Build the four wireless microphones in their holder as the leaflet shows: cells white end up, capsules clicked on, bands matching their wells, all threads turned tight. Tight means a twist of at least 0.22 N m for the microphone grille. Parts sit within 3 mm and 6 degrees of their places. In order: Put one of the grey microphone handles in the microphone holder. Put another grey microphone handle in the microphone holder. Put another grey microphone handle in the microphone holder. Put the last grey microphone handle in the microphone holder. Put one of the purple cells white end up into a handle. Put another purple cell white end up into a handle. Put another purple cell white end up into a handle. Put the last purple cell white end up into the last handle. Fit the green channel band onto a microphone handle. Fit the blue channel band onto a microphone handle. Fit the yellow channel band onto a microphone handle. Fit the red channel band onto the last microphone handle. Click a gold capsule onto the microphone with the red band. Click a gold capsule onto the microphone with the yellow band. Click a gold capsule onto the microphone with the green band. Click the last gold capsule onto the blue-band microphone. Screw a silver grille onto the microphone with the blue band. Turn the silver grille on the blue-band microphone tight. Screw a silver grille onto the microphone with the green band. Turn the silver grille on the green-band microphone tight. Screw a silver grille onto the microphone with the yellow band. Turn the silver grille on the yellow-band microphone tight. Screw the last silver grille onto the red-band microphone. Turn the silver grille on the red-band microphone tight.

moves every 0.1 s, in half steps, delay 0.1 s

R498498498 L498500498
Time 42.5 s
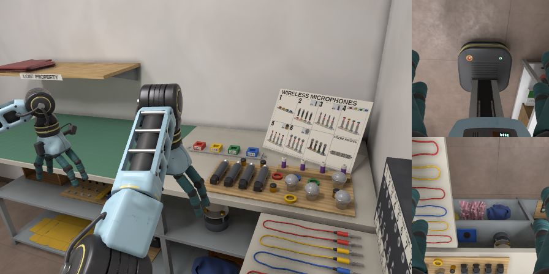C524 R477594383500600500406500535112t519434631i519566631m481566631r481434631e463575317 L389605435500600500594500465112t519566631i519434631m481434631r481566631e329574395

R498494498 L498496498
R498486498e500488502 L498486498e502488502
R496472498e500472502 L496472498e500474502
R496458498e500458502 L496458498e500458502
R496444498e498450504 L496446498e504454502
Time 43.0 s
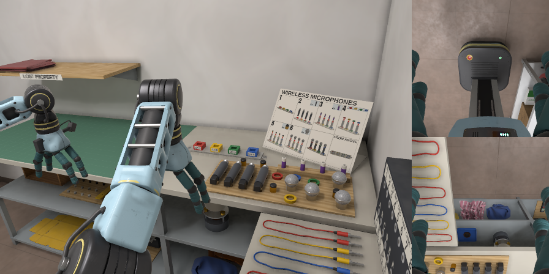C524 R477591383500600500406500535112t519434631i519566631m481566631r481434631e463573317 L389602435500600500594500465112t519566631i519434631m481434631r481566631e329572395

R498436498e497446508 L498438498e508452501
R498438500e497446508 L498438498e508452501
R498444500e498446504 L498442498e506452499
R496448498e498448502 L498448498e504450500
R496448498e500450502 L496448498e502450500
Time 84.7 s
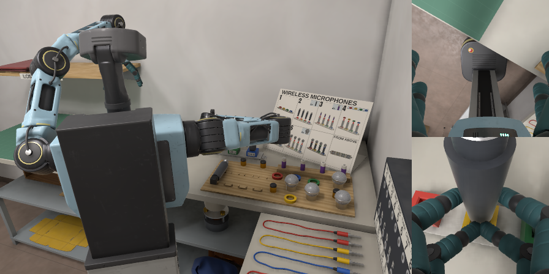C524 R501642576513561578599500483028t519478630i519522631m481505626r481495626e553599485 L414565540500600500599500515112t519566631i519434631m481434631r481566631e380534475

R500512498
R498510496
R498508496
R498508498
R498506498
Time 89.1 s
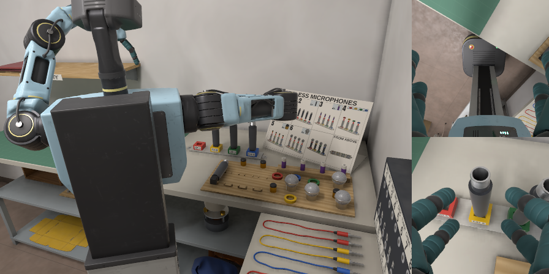C524 R499616565513561578599500483047t518469631i519531631m481530631r481469631e556576481 L414543540500600500599500515112t519566631i519434631m481434631r481566631e381514475

R498450496e498450502 L498450496e502452504
R498450498e498452502 L498450496e502452504
R498448498e498452502 L498450496e502452504
R498448498e498452502 L498450496e502452504
R498454496e498452502 L498456496e498452502
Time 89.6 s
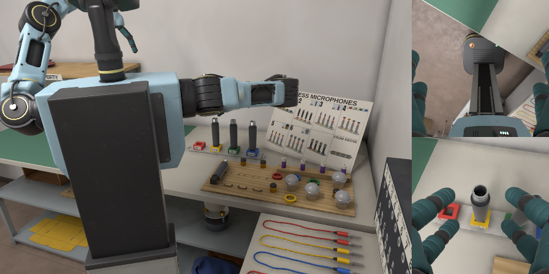C524 R499605565513561578599500483047t518469631i519531631m481530631r481469631e556565481 L414532540500600500599500515112t519566631i519434631m481434631r481566631e381503475

R498464498e498456502 L498466496e496454500
R500478498 L498480496e496470502
hold
hold
hold
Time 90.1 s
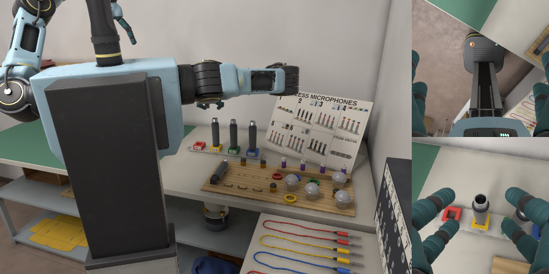C524 R499598565513561578599500483047t518469631i519531631m481530631r481469631e556557481 L414525540500600500599500515112t519566631i519434631m481434631r481566631e380494475

R497500492496502498500
R498504484488504499500t500501500
R497510474480506500500
R499518468472508501500i500499500 L498498496
R498524464466510501500
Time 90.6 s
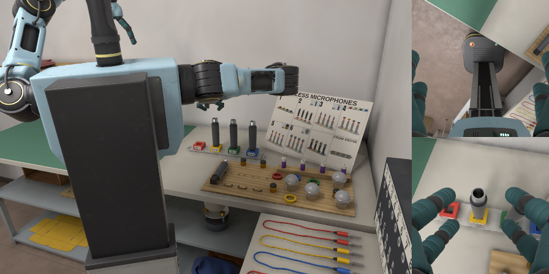C524 R500600562515565574598498482046t518469632i519531631m481530631r481469631e556557481 L414525540500600500599500515112t519566631i519434631m481434631r481566631e380494475

R498528462462512502500r500501500
R500530460460514504500
R498532458458512504500i500499500
R500534458456512504500
R500534458456512504500t500502499i500499500m500499500r500502499
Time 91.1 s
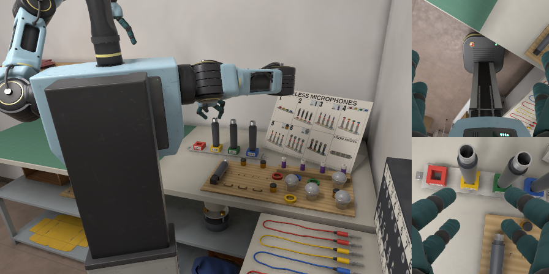C524 R500607554519584551596494474045t518469632i519531631m481530631r481470631e554557484 L414525540500600500599500515112t519566631i519434631m481434631r481566631e380494475

R500534458458514504500t500501500r500501500
R500534458458512504500t500501500i500499500r500501500
R500534456458512504500
R500534456458512504500t500501500i500498500m500499500r500502500
R500534458458512506500i500499500r500501500
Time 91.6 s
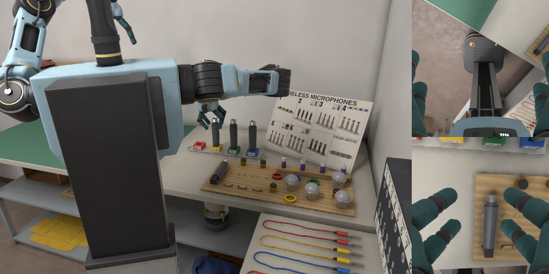C524 R500615544520596520594487468043t518471631i519530631m481529631r481471631e551559488 L414525540500600500599500515112t519566631i519434631m481434631r481566631e380494475

R500534458458512506500t500501500i500499500r500502500
R500534458458512506500r500499500
R500536458458512506500r500499500
R502536458458514506500r500499500
R502536458459514508500
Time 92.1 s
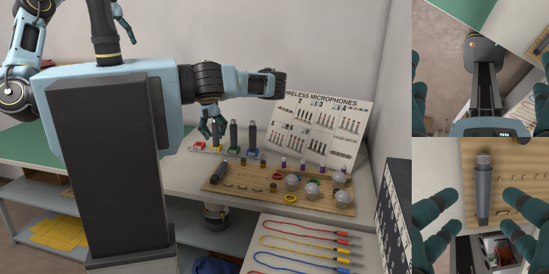C524 R501624534516598486591480465041t518472631i519529631m481529631r481472631e549563490 L414525540500600500599500515112t519566631i519434631m481434631r481566631e380494475

R502536458459514508500
R500536458459512510500
R502538458461512508500
R502538460463512508500t500501500i500499500r500501500
R502542462467510507500m500499501
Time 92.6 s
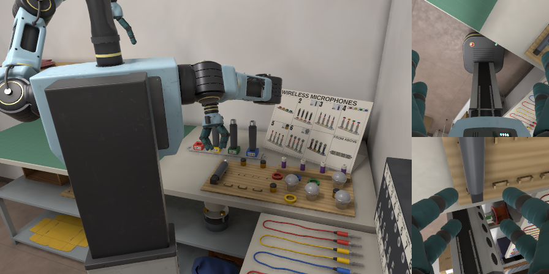C524 R501632524506589454589474463041t518472631i519529631m481529631r481471631e546567492 L414525540500600500599500515112t519566631i519434631m481434631r481566631e380494475

R501544466469510509500
R499544474478506506500m500499500
R500538482486504503500
R499524490
hold
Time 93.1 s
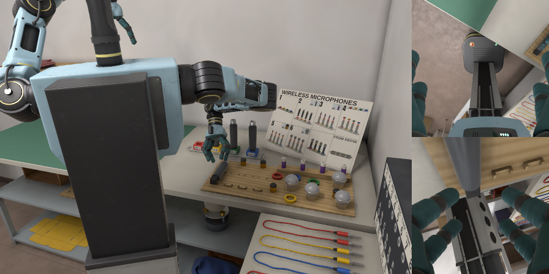C524 R502642517499577436588471463039t518472631i519528631m481528631r481472631e542573492 L414525540500600500599500515112t519566631i519434631m481434631r481566631e380494475

hold
R498498498500500500500
hold
hold
R498512498
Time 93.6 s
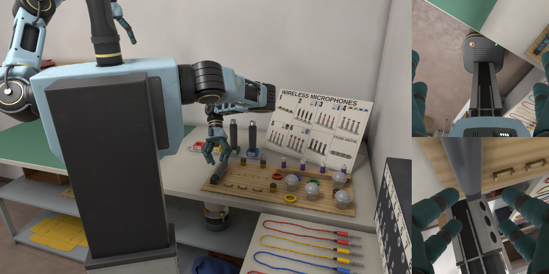C524 R502643517498576435588470463039t518472631i519528631m481528631r481472631e542574492 L414525540500600500599500515112t519566631i519434631m481434631r481566631e380494475

R498526498
R498540498
R498546498
R498542498502498500500
R500534496
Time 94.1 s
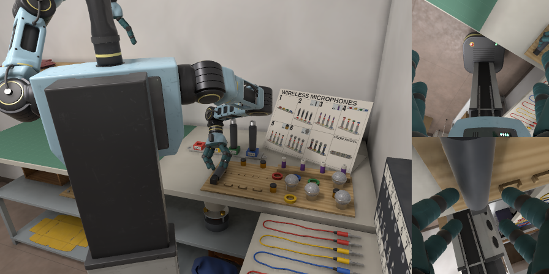C524 R501650517498576435588470463039t518472631i519528631m481528631r481472631e539576493 L414525540500600500599500515112t519566631i519434631m481434631r481566631e380494475

R500522498
R498512498
hold
hold
Rt500505500i500494500m500495500r500506500
Ri500489500m500489500r500511500
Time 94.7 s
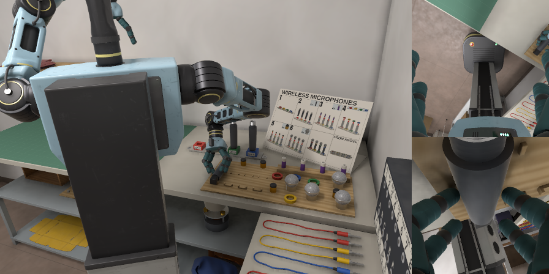C524 R501654517499576435588471464039t518473631i519528631m481528631r481472631e537578494 L414525540500600500599500515112t519566631i519434631m481434631r481566631e380494475

Rt500505500i500493500m500490500r500507500
Rt501500500i500501500m500495500r500505500
Rt500505499i500493498m500496499r500505499
Rt500514495i500479492m500484493r500518493
Rt500522491i500466485m500472486r500529485
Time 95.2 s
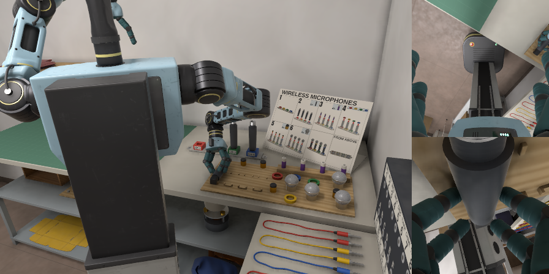C524 R501655517499576435588471464032t519476631i519525632m481518631r481481631e537578494 L414525540500600500599500515112t519566631i519434631m481434631r481566631e380494475

R500498498t500524489i500463481m500472484r500528483
R500494498t500525490i500462481m500481490r500518490
R500480498t500524490i500463481m500481489r500517490
R498462500
R491446507508500497500r500518489
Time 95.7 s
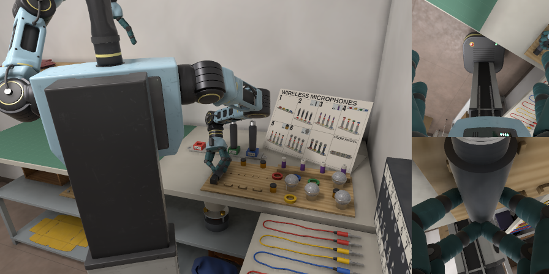C524 R501654517499576435588471464028t519479630i519523631m481506626r481495626e538578493 L414525540500600500599500515112t519566631i519434631m481434631r481566631e380494475

R484438518516502496500
R475444531523502494500
R468456539529502491500
R461468548535502491500
R457474552539500488500
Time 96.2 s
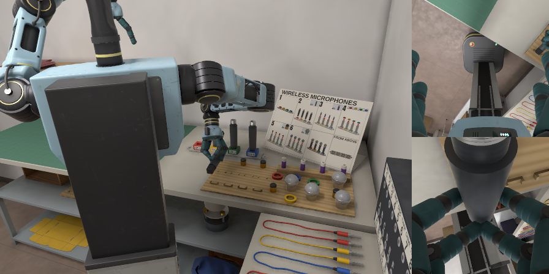C524 R498643522501584446587472459028t519479630i519523631m481505626r481495626e541573494 L414525540500600500599500515112t519566631i519434631m481434631r481566631e380494475

R455478555541500488500
R455478555543502486500
R455480555545502486500
R455480555545502486500
R457482554543500486500
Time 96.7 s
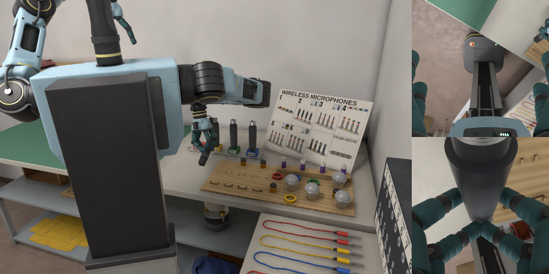C524 R489638536510596475584478451028t519479630i519523631m481505626r481495626e538571497 L414525540500600500599500515112t519566631i519434631m481434631r481566631e380494475

R459482556543500486500
R463486558543502484500
R468486559543502484500
R474488559542502482500
R478490560542500482500
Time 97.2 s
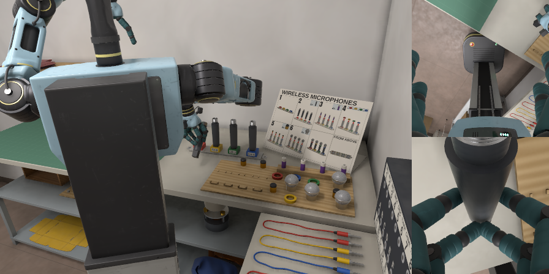C524 R480635550521598506582486444028t519479630i519523631m481505626r481495626e531571503 L414525540500600500599500515112t519566631i519434631m481434631r481566631e380494475

R484492562542500480500
R488494565542500480500
R495494567542502480500
R497496567542502480500
R500500566542500480500
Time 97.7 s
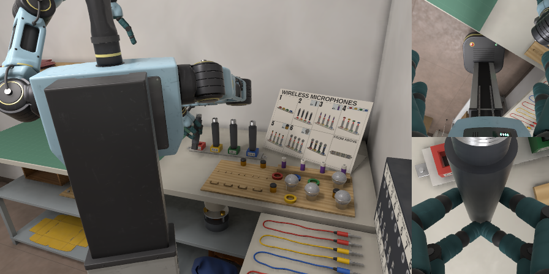C524 R477633565535587535580493440028t519479630i519523631m481505626r481495626e523571507 L414525540500600500599500515112t519566631i519434631m481434631r481566631e380494475

R504502566540500480500e458494518
R506506562536500480500e454488521
R505508556532500481500e452488519
R504514542525500486500e457496512
R503518526517500490500e465502508
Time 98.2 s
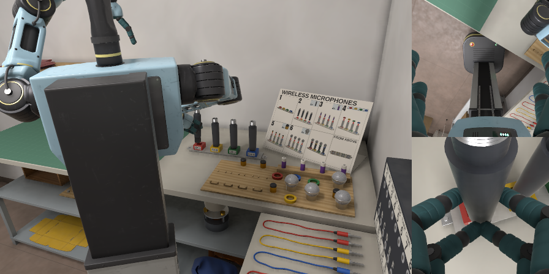C524 R478634581547567557578499438028t519479630i519523631m481505626r481495626e513570511 L414525540500600500599500515112t519566631i519434631m481434631r481566631e380494475

R501514512510500495500e476502504
hold
hold
hold
hold
Rt500523491i501463481
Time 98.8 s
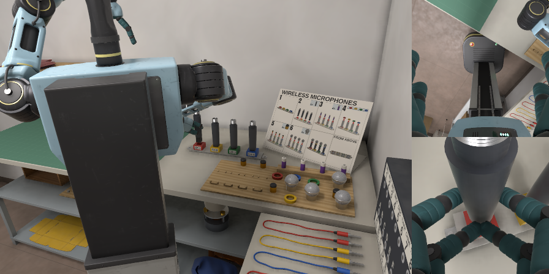C524 R478637585549561562578500438028t519479630i519523631m481505626r481495626e509570512 L414525540500600500599500515112t519566631i519434631m481434631r481566631e380494475

Ri501463481
R502500498i501463481
Ri501463480
Ri501463480
Ri501463480
Ri502463481
Ri502463481
Ri502463481
R498500498498500502500i502463481
R498502498496500502500i502463481e492492505
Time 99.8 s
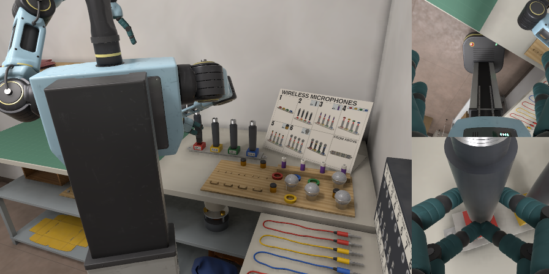C524 R479637585549561562578500438028t519478630i519523631m481505626r481495626e509570511 L414525540500600500599500515112t519566631i519434631m481434631r481566631e380494475

R498506498i502463481e490490505
R500508498i502463481e488492505
R498510498i502463481e488494503
R500510496i502463481e488496503
R500510496i502463480e488496503
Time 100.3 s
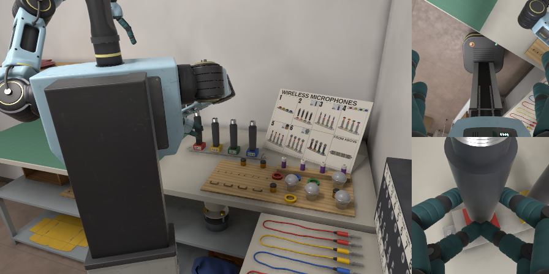C524 R479639585549562561578500438028t519478630i519523631m481505626r481495626e507569512 L414525540500600500599500515112t519566631i519434631m481434631r481566631e380494475

R500510496i502463481e490500501
R500510498i502463481e490502501
R498510498i502463481
R500510498i502463480
R500510496i502463480
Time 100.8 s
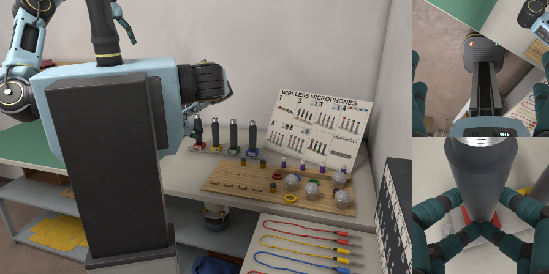C524 R479642585549562561578500438028t519478630i519523631m481505626r481495626e506568513 L414525540500600500599500515112t519566631i519434631m481434631r481566631e380494475

R500510496i502463481
R500510496i502463481
R500510498i502463481
R500506498i502463480
Ri502463480
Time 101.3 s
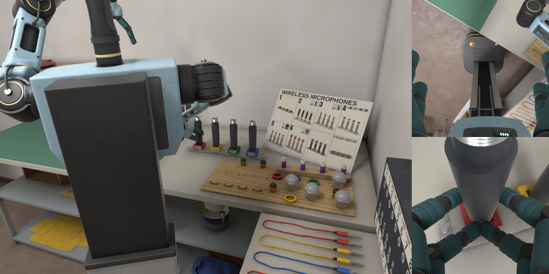C524 R479645585549562561578500438028t519478630i519523631m481505626r481495626e505570512 L414525540500600500599500515112t519566631i519434631m481434631r481566631e380494475

R498500496t500512496i501479493m500491495r500509495
Rt500501500i500500501m500499500r500499500
Rt500498500i500502500m500502500r500498500
R500500498t500496500i500504500m500504500r500496500
Rt500490500i500509499m500516502r500484502
Rt500489500i500509499m500519504r500481504
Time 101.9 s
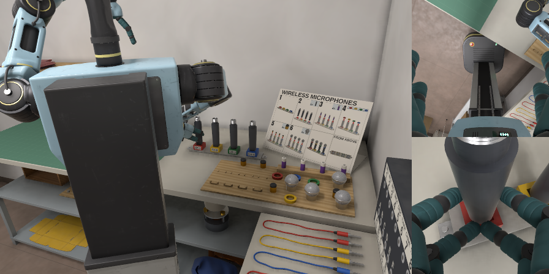C524 R479645585549562561578500438034t519476631i519526632m481508626r481492626e504570512 L413525540500600500599500515112t519566631i519434631m481434631r481566631e380494475

Rt500495501i500504500m500518504r500482504
Rm500512503r500488503
Rt500502500m500507501
Ri500499500r500496501
hold
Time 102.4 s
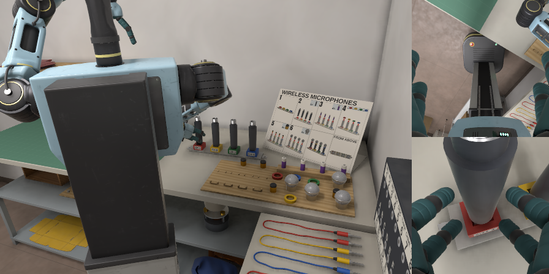C524 R479646585549562561578500438048t519468631i519532631m481528631r481472631e504570512 L414525540500600500599500515112t519566631i519434631m481434631r481566631e380494475

Rm500502500r500498500
Rm500501500
hold
R495492490
R486482479
R475472466
R468464457
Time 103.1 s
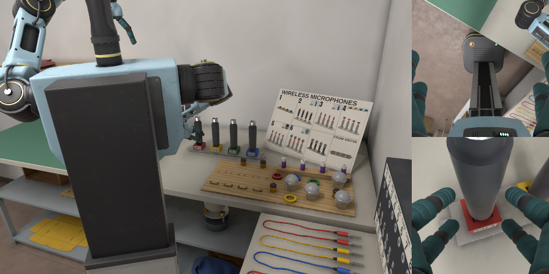C524 R477644583549562561578500438047t519469631i519531631m481531631r481469631e505570512 L414525540500600500599500515112t519566631i519434631m481434631r481566631e380494475

R473462450498500500500i500499500
R490462443496500502500
R520468436492502505500t500502500i500496500m500497500r500504500
R556476432489502509500t500507499i500489498m500490498r500511498
R584484431485502512500t500504499i500494499m500495499r500506499
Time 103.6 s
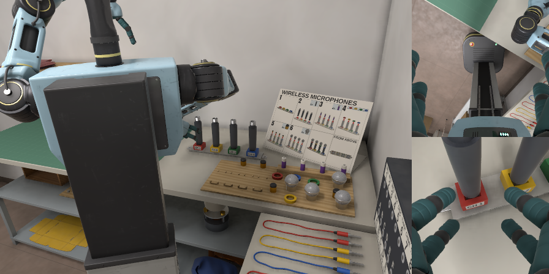C524 R475636571547565560579500438044t519470631i519530631m481530631r481470631e511566513 L413525540500600500599500515112t519566631i519434631m481434631r481566631e380494475

R604492430483502512500t500500501i500501500m500501500r500499500
R614494431483504512500t500499501i500504501m500503501r500496501
R618496430483504514500r500497501
R620498430481502514500t500501500i500501500m500500501r500500501
R620498430481502514500i500499500
